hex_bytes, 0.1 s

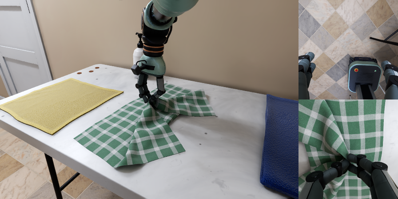R -3 288 552, -8 100 3, -80 -8 60, 0, tips 0 -7 144, 12 6 145, -12 6 146. L -824 270 530, 0 100 0, 97 0 25, 126, tips 0 75 145, 12 -74 147, -12 -74 147. Camera 1078, -1 47 88, 100 2 0

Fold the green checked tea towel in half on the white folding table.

7FF84B85D7EE7CB7FAFFF800800800800800800800800800800801800800800800000800800800800800800800800800
